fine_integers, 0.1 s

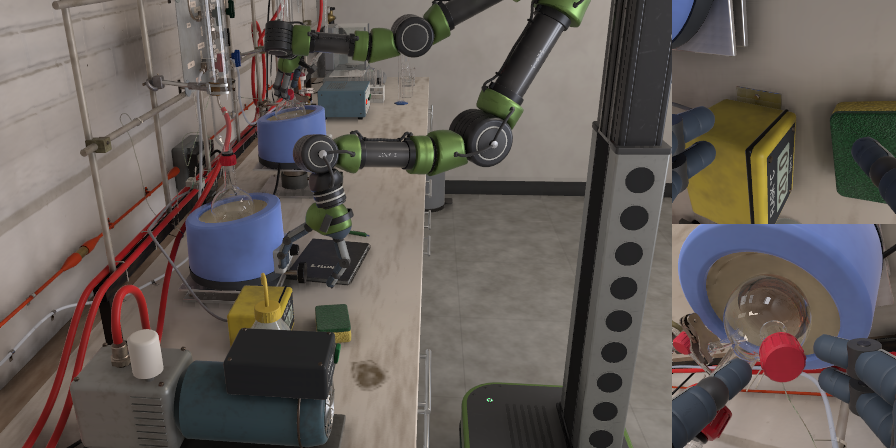R 766 -245 325, 20 -48 -85, 37 84 -39, 39, tips 0 -28 145, 12 26 146, -12 28 147. L 592 472 108, 39 9 -92, -92 7 -38, 84, tips 0 51 146, 12 -50 147, -12 -50 147. Camera 360 1616 690, 14 -91 -38, -99 -14 -3
76613,-24513,32545,4602,27383,-6657,3873,0,-2849,14501,1151,2621,14635,-1152,2847,14700,59241,47215,10774,-19114,20167,-2936,8375,0,5104,14590,1151,-4981,14690,-1152,-4981,14690

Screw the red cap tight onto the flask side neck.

76689,-21423,34864,5019,26547,-5749,6358,0,-4039,14567,1151,4021,14635,-1151,3972,14720,56220,53617,12274,-17987,18258,-3800,6392,0,4004,14590,1151,-3881,14690,-1152,-3881,14690
